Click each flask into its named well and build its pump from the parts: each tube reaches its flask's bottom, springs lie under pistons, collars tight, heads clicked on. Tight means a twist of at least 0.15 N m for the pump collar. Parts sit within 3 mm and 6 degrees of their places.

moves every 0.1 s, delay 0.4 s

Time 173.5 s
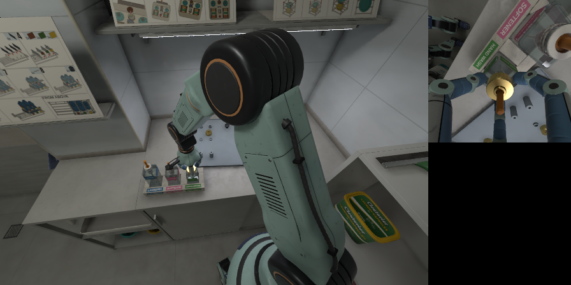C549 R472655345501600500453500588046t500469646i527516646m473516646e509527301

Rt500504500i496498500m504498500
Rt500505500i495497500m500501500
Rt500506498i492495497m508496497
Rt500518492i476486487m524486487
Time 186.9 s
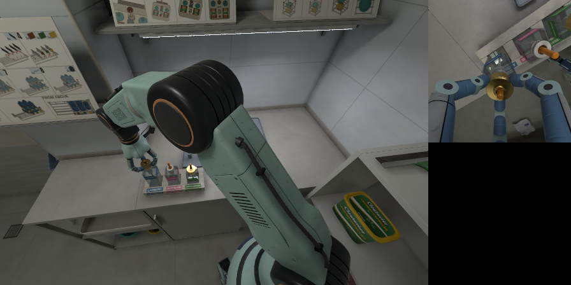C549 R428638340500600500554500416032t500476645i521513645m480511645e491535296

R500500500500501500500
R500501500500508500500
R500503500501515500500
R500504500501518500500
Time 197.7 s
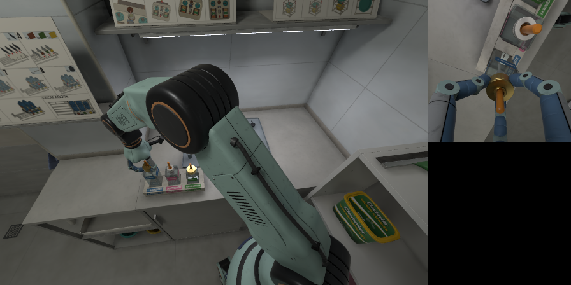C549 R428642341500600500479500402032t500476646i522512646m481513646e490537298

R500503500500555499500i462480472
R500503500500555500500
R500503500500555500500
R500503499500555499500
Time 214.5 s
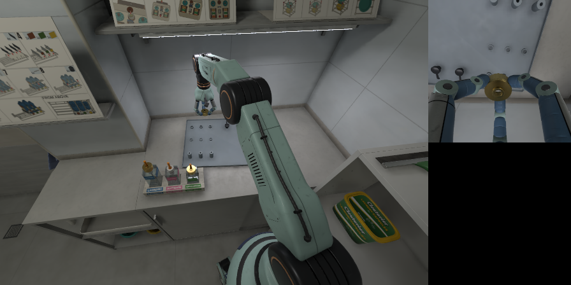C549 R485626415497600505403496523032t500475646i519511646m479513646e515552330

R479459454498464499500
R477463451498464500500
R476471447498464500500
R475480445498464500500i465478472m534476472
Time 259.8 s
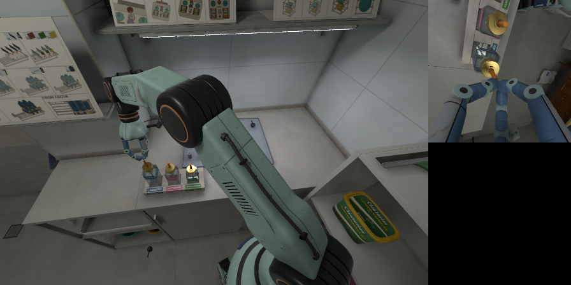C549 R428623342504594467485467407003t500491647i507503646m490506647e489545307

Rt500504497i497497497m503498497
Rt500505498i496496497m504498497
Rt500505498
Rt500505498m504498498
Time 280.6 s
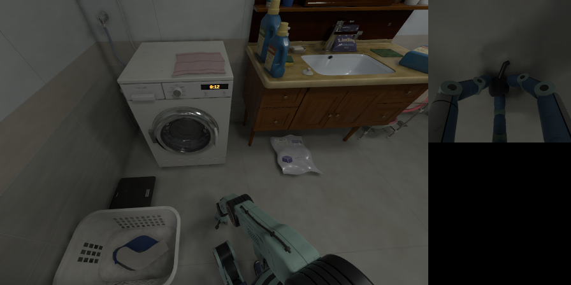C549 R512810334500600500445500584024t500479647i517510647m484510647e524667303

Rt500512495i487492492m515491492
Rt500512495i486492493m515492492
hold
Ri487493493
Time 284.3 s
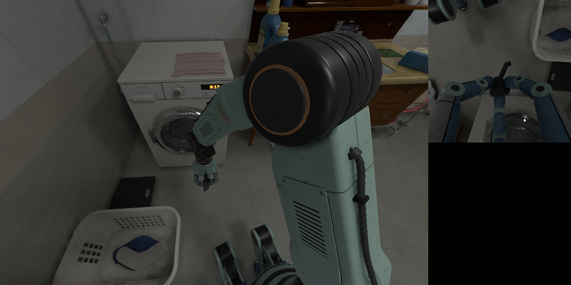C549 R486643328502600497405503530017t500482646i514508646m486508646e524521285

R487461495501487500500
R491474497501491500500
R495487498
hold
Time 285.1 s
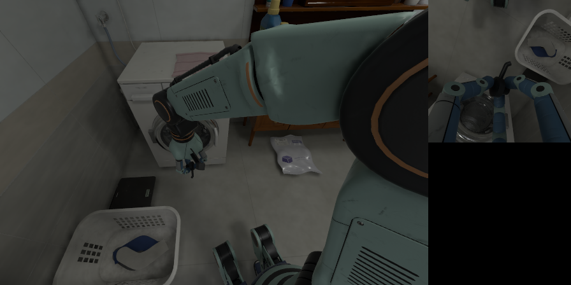C549 R477615324500600501400500498017t500482646i514508646m486507646e533512270

R500493500e500494499
R500488500e500490499
R500483500e500486498
R500479499t500512494i488492493e500482497
R500476499e500480496
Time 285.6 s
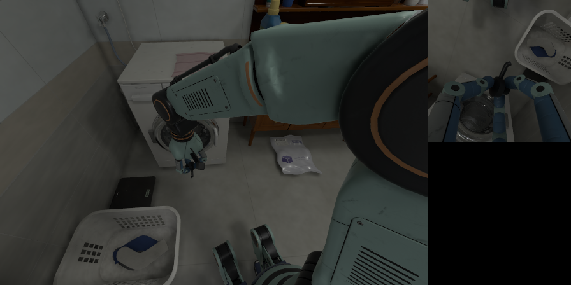C549 R477614324500600501400500498017t500482646i514508646m486507646e533512270

R500475500e500479496
R500476500e500479497
R500478500e499479497
R500481500e498480498
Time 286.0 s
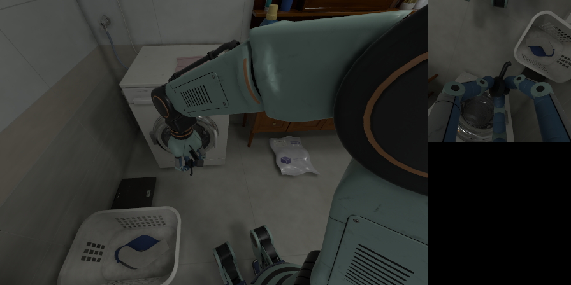C549 R476613326500600501400500498017t500482646i514508646m486508646e532512271

R500481501e498480498
R500481501e499480499
R500480500500500501500e499479498
R500481500e499479499
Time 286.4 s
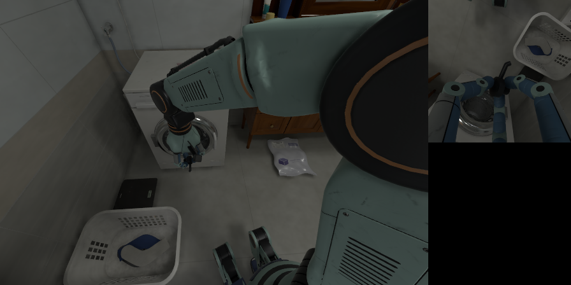C549 R475613329500600501400500498017t500482646i514508646m486508646e530514273

R500480500e498480499
R499480501e498480499
R500481501e498481500
R500481500e499481500
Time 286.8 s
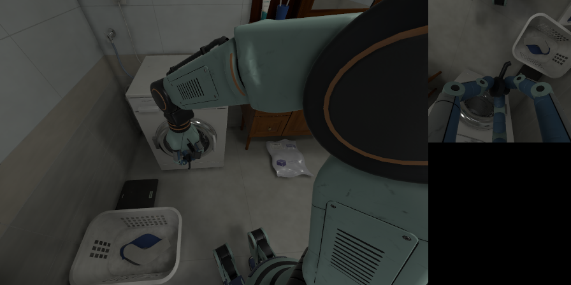C549 R474614332500600501400500498017t500482646i514508646m486508646e529514275

R500480500e499481500
R500481500e499481500
R500480501e499481500
R500480501e499481500
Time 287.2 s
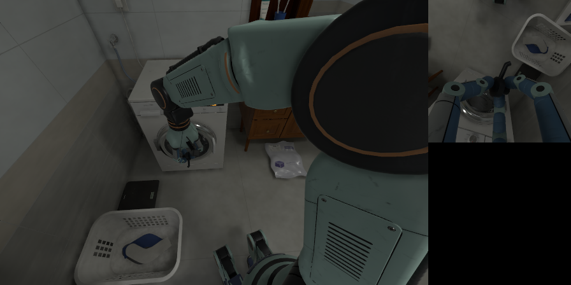C549 R473614334500600501400500498017t500482646i514508646m486508646e528514277

R500480500e499480500
R500479500e499480500
R500479500e499480500
R500479501e499479500
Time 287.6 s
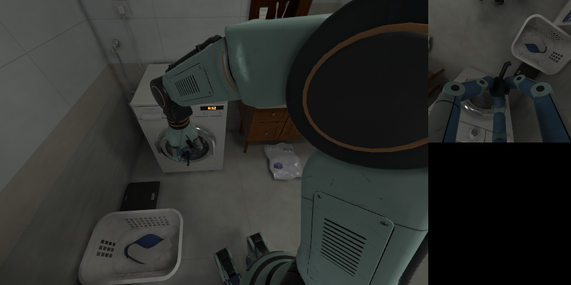C549 R473613335500600501400500498017t500482646i514508646m486508646e527514277

R500480501e499479501
R499479501e499478501
R499479500e499477501
R500479500e499476501
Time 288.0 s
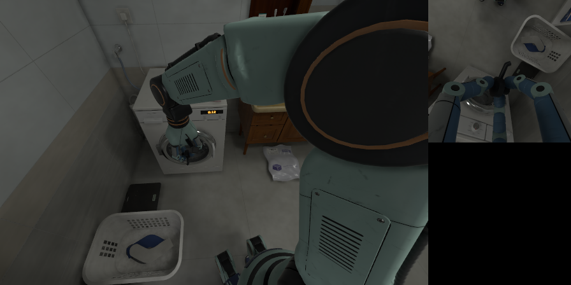C549 R473613336500600501400500498017t500482646i514508646m486508646e527515278

R500479500e498476501
R500480500e498476501
R500483500e497476502
R500487500e496476503
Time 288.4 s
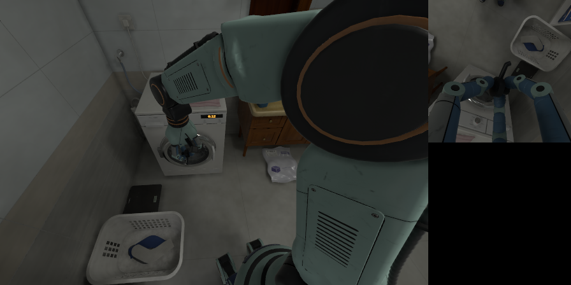C549 R472613336499600501400499498017t500482646i514508646m486508646e526515279

R500491500e496482503
R500495500e498491501
R501500498
R501499497500500500500
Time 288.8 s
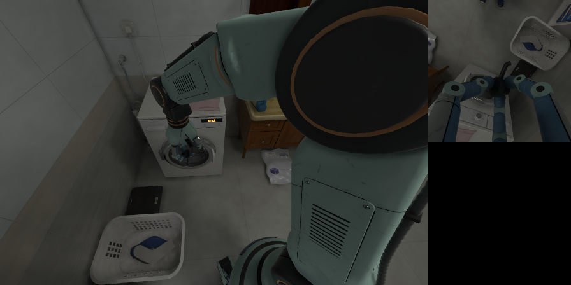C549 R472616337500600501400500498017t500482646i514508646m486508646e525513280

hold
hold
hold
Ri488493494m513493493
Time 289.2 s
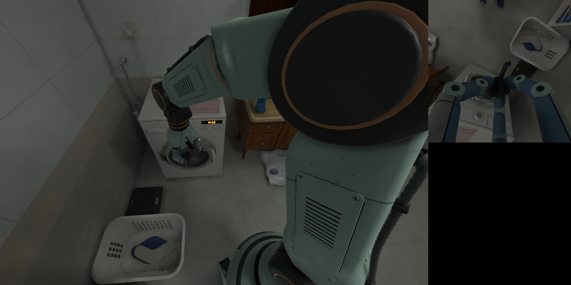C549 R472617337500600501400500498017t500482646i514508646m486508646e524512281

B499500496
B497500491
B496499486
B495499481
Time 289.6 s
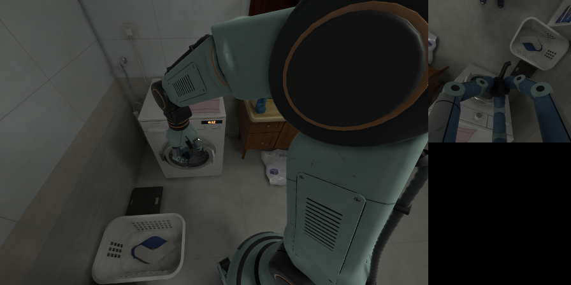C549 R472617337500600501400500498017t500482646i514508646m486508646e524512280

B493499475
B491499470
B490498465
B489498460
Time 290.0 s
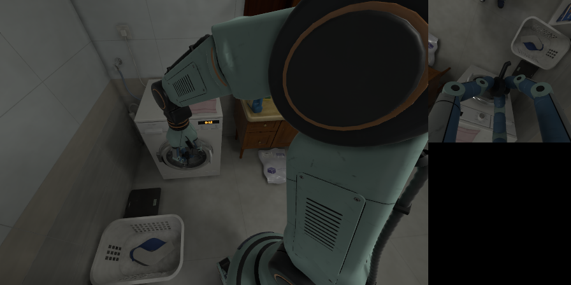C549 R472617337500600501400500498017t500482646i514508646m486508646e524512281

B487498455
B485498451
B484498447
B484498443
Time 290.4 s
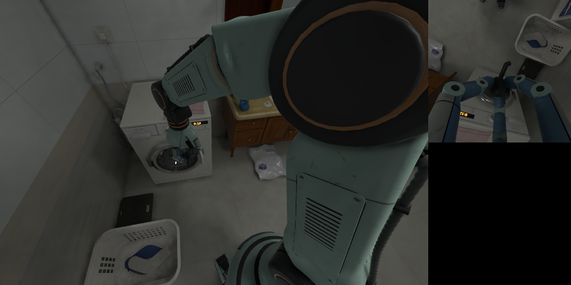C549 R472617337500600500400500498017t500482646i514508646m486508646e523512281

B483498438
B481498434
B480498432
B479498429
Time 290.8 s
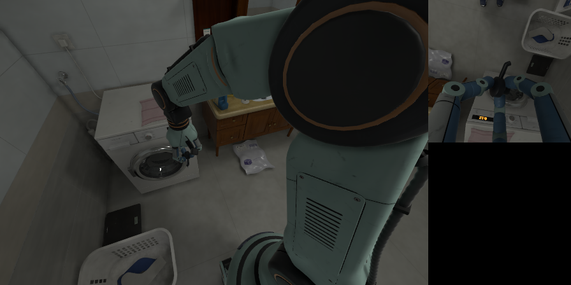C549 R472617337500600501400500498017t500482646i514508646m486508646e524512281

B478498425
B478498423
B477498420
B477498419
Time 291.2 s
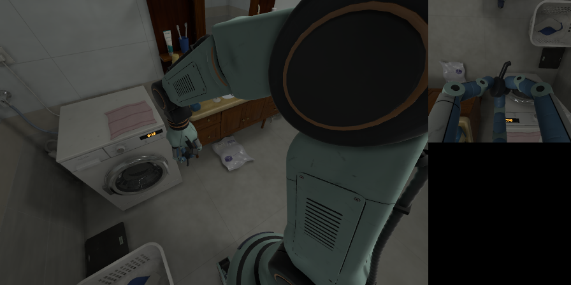C549 R472617337500600500400500498017t500482646i514508646m486508646e524512281

B476497418
Rt500512494m512492493 B476497416
B476498414
B476498415
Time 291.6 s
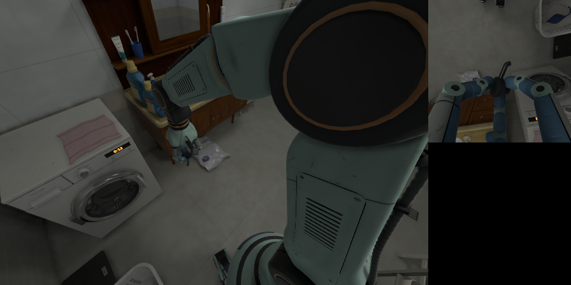C549 R472617337500600500400500498017t500482646i514508646m486508646e524512280

B475498415
B475498415
B476497415
B476497417
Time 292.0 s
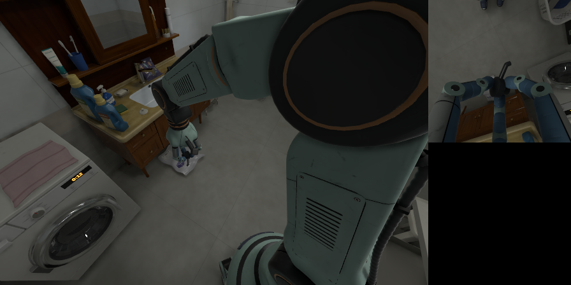C549 R472617337500600500400500498017t500482646i514508646m486508646e523512281

B476498418
B477498419
B477498421
B478498423
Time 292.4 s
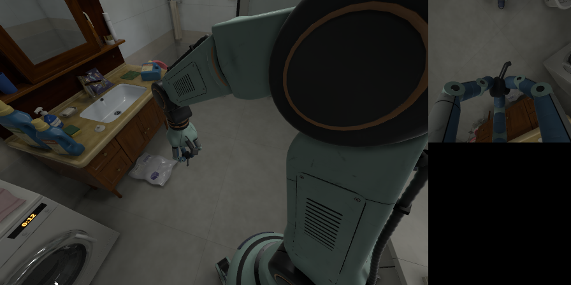C549 R472617337500600500400500498017t500482646i514508646m486508646e524512280

B479498426
B480497429
B480497432
B481498435
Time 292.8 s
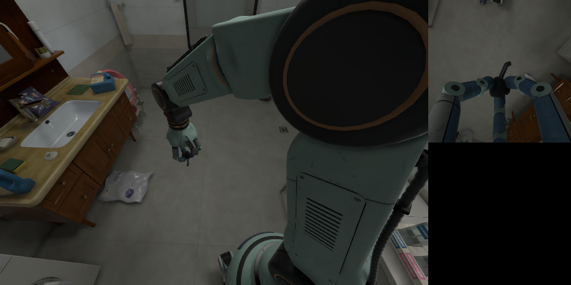C549 R472617337500600500400500498017t500482646i514508646m486508646e523512281

B482498438
B484498443
B485498447
B486498451
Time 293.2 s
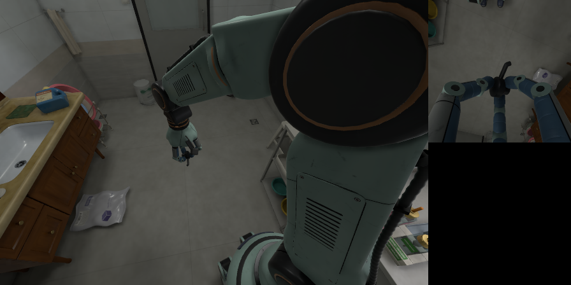C549 R472617337499600500400499498017t500482646i514508646m486508646e523512281

B487498456
B488499460
B490499465
B492499470
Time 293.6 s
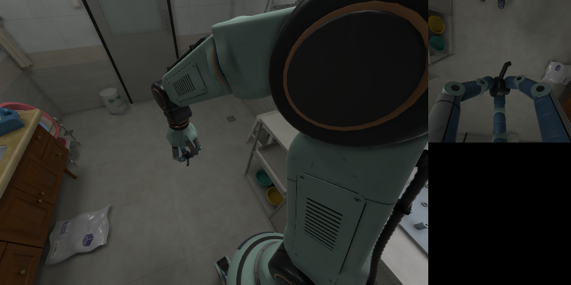C549 R472617337500600500400500498017t500482646i514508646m486508646e524512280

B493499476
B494499481
B496499486
B498499491
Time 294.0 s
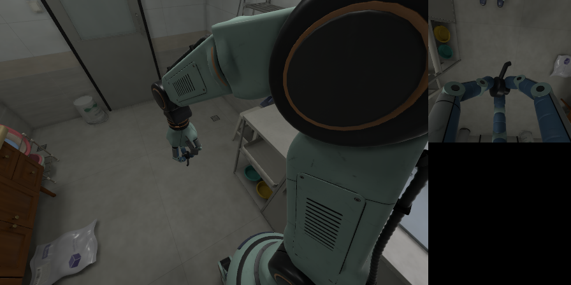C549 R472617337500600501400500498017t500482646i514508646m486508646e524512281

hold
B499498495
B499495488
B498492479
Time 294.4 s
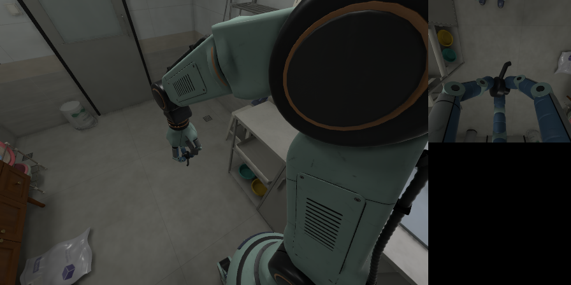C549 R472617337500600501400500498017t500482646i514508646m486508646e524512281

B497488470
B496484461
B495481454
B495478447
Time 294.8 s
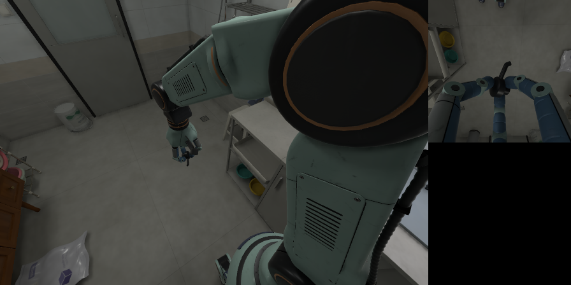C549 R472617337500600501400500498017t500482646i514508646m486508646e524512281

B494476440
B493474435
B492472431
B492470426
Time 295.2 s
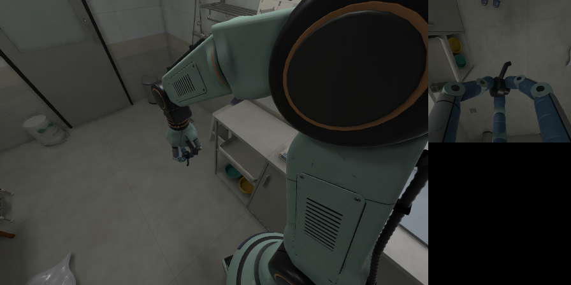C549 R472617337500600501400500498017t500482646i514508646m486508646e524512281

B491468422
B491468421
B491468420
B491468419
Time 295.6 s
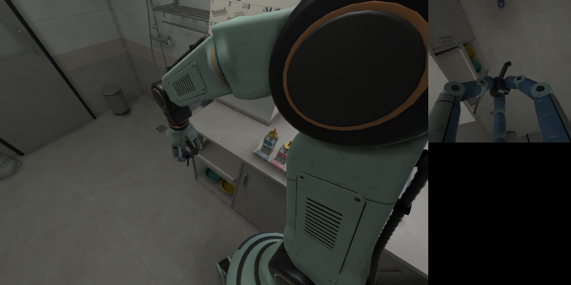C549 R472617337500600500400500498017t500482646i514508646m486508646e522512280

B490468419
B491468422
B491469424
B492470427
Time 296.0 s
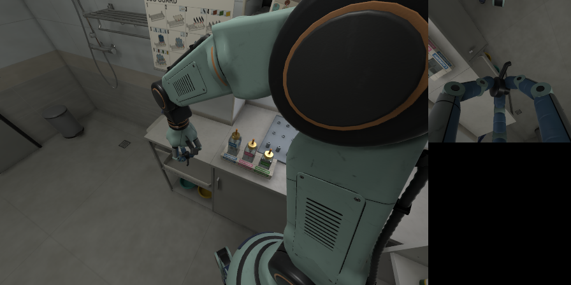C549 R472617337500600500400500498017t500482646i514508646m486508646e522512280

B493472431
B493475437
B494477443
B495480451
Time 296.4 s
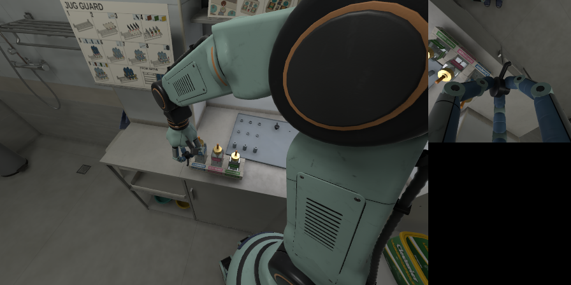C549 R472617337500600500400500498017t500482646i514508646m486508646e522512280

B496483458
B497486466
B498489474
B498493482
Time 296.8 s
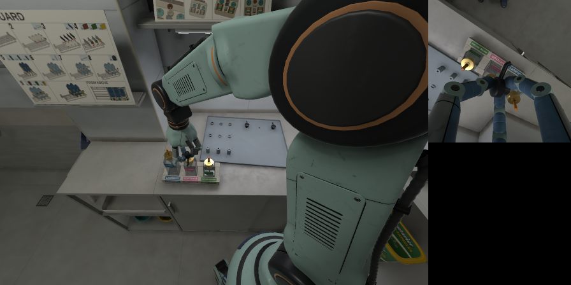C549 R472617337499600500400499498017t500482646i514508646m486508646e523512280

B499497491
hold
hold
hold
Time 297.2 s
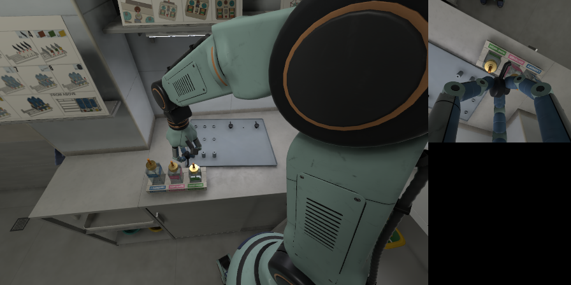C549 R472617337499600500400500498017t500482646i514508646m486508646e524512280

hold
R499500500
R490500500503498497500
R480499501506495494500
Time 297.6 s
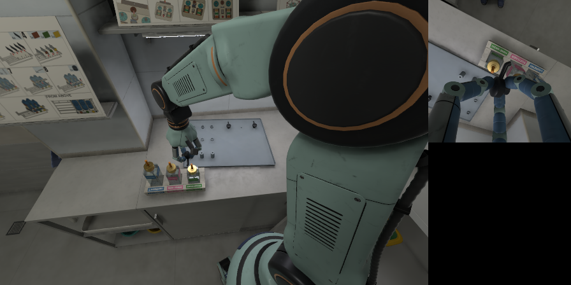C549 R472617337500600501400500498017t500482646i514508646m486508646e524512280

R473499501510490489500
R471501501515486483500
R466501500518483476500
R462502500519480472500
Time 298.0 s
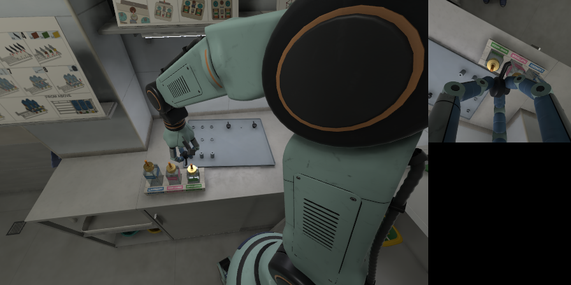C549 R466616337506600507401507492017t500482646i514508646m486508646e521513281

R459503501519480468500i488492493m512493494
R459505501518481466500
R459507501516484465500
R462508501514486465500
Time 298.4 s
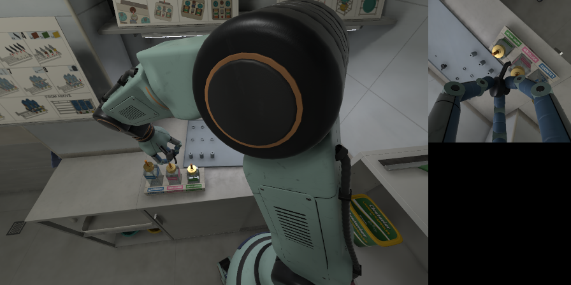C549 R452616338535586537415546473017t500482646i514508646m486508646e503521282

R468510501512490469500
R475511501509493474500
R482513502506496483500
R488514502503498490500
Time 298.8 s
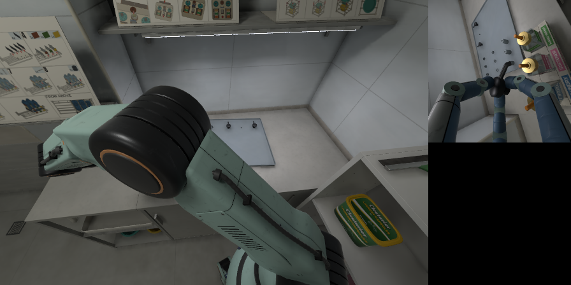C549 R436618340560549563457586473017t500482646i514508646m486508647e475543281

R495509501
hold
hold
R500505500501499500500
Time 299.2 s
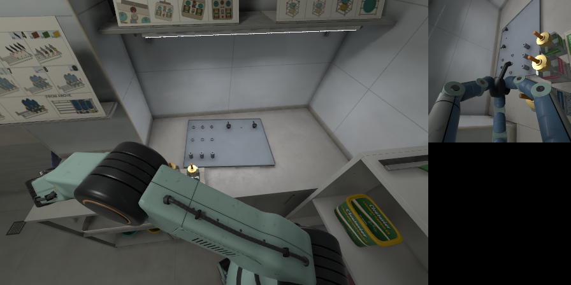C549 R429622340566531569478595478017t500482646i514508646m486508647e462562280

R500510500501498500500
R500511499500498501500
R500510499500498501500
hold
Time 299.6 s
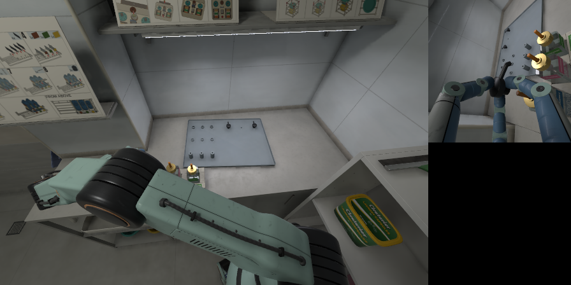C549 R428624340565530570479595478017t500482646i514508646m486508647e461563279

R500502500
hold
hold
hold
